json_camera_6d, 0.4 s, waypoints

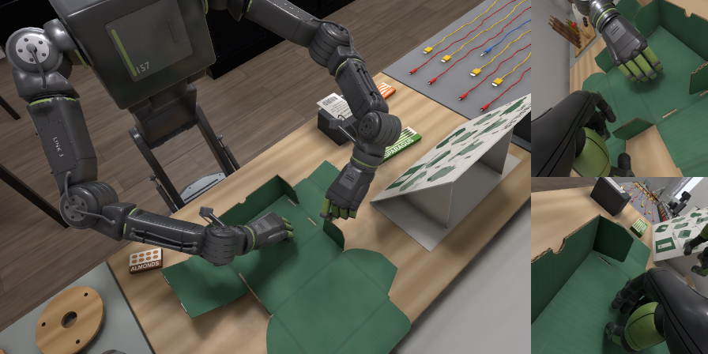R 20 154 861, 23 47 85, 74 -65 16, 19, tips 16 30 124, 21 64 126, 4 64 125, -12 65 122, -28 67 109. L 184 78 792, 19 61 77, 72 -62 31, 29, tips 15 -17 107, 16 -78 107, 6 -43 74, -10 -40 66, -21 -39 60. Base. Camera 807, -10 -58 -81
{"right": {"position": [0.020, 0.154, 0.861], "rotation": [-0.630, -0.595, 0.500, 0.743, -0.650, 0.162], "gripper": 0.019, "thumb": [0.016, 0.030, 0.124], "index": [0.021, 0.064, 0.126], "middle": [0.004, 0.064, 0.125], "ring": [-0.012, 0.065, 0.122], "little": [-0.028, 0.067, 0.109]}, "left": {"position": [0.184, 0.078, 0.792], "rotation": [-0.664, -0.501, 0.555, 0.724, -0.617, 0.309], "gripper": 0.029, "thumb": [0.015, -0.017, 0.107], "index": [0.016, -0.078, 0.107], "middle": [0.006, -0.043, 0.074], "ring": [-0.010, -0.040, 0.066], "little": [-0.021, -0.039, 0.060]}, "base": [0.000, 0.000, 0.000]}

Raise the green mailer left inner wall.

{"right": {"position": [0.020, 0.162, 0.873], "rotation": [-0.632, -0.594, 0.498, 0.740, -0.653, 0.160], "gripper": 0.028, "thumb": [0.011, 0.021, 0.126], "index": [0.021, 0.065, 0.126], "middle": [0.004, 0.064, 0.125], "ring": [-0.012, 0.065, 0.122], "little": [-0.027, 0.067, 0.109]}, "left": {"position": [0.205, 0.018, 0.848], "rotation": [-0.745, -0.488, 0.454, 0.666, -0.503, 0.551], "gripper": 0.029, "thumb": [0.015, -0.017, 0.107], "index": [0.015, -0.078, 0.107], "middle": [0.006, -0.043, 0.074], "ring": [-0.010, -0.040, 0.066], "little": [-0.021, -0.039, 0.060]}, "base": [0.000, 0.000, 0.000]}
